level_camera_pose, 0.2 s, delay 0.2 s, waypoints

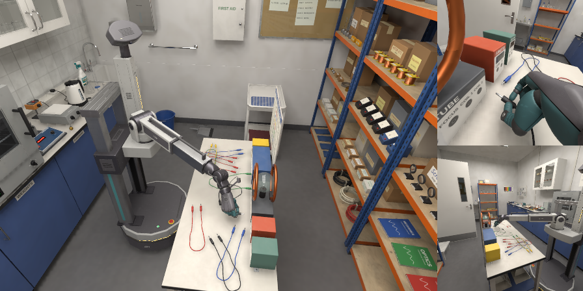R 111 1121 899, 47 88 -5, -11 0 -99, 0, tips 19 36 105, 19 56 103, 7 33 70, -8 29 65, -17 31 57. Base. Camera 1152, 0 59 81, 100 -1 0
R528780475547588495489500401000t500500500i500500500m500500500r500500500l500500500 B500500500

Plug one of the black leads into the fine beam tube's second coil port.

R529780475542591497492500400000t501506496i501496498r500500498l501500501 B500501500
